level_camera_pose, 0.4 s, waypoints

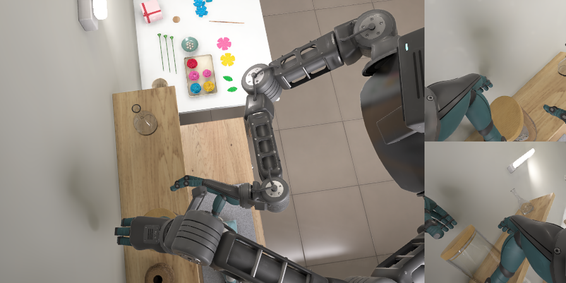R -61 897 49, -76 26 -60, -62 0 78, 96, tips 15 -25 116, 21 119 116, 4 119 118, -13 120 114. L -129 793 7, 0 100 0, 100 0 -3, 96, tips 15 24 117, 21 -117 117, 4 -117 118, -13 -119 115. Base. Camera 1536, 0 97 25, 100 0 0
R485724262424526440438500578096t500500500i500500500m500500500r500500500 L468698252500600500600500497096t500500500i500500500m500500500r500500500 B500500500

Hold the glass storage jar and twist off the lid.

R479726259t500499500 L468702252500600500600500498096t500485505i500507503m500504501r500503502 B500501500
